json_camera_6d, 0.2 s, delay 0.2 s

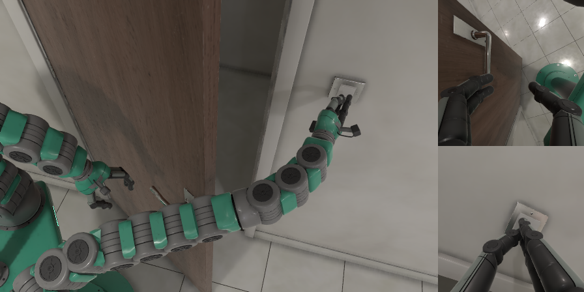R 333 -135 1085, 45 -76 47, 40 64 65, 0, tips 0 18 141, 12 21 158, -12 21 158. L -280 135 1107, 38 49 79, -68 72 -13, 59, tips 0 39 145, 12 -37 146, -12 -37 147. Camera 2098, 2 -56 -83
{"right": {"position": [0.333, -0.135, 1.085], "rotation": [0.798, 0.102, -0.594, 0.402, 0.645, 0.650], "gripper": 0.000, "thumb": [0.000, 0.018, 0.141], "index": [0.012, 0.021, 0.158], "middle": [-0.012, 0.021, 0.158]}, "left": {"position": [-0.280, 0.135, 1.107], "rotation": [0.631, 0.486, -0.605, -0.679, 0.723, -0.128], "gripper": 0.059, "thumb": [0.000, 0.039, 0.145], "index": [0.012, -0.037, 0.146], "middle": [-0.012, -0.037, 0.147]}}

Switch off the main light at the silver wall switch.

{"right": {"position": [0.341, -0.154, 1.095], "rotation": [0.799, 0.107, -0.592, 0.396, 0.646, 0.652], "gripper": 0.000, "thumb": [0.000, 0.034, 0.125], "index": [0.012, 0.015, 0.157], "middle": [-0.012, 0.015, 0.157]}, "left": {"position": [-0.280, 0.135, 1.107], "rotation": [0.631, 0.486, -0.605, -0.680, 0.722, -0.128], "gripper": 0.059, "thumb": [0.000, 0.039, 0.145], "index": [0.012, -0.038, 0.146], "middle": [-0.012, -0.037, 0.147]}}
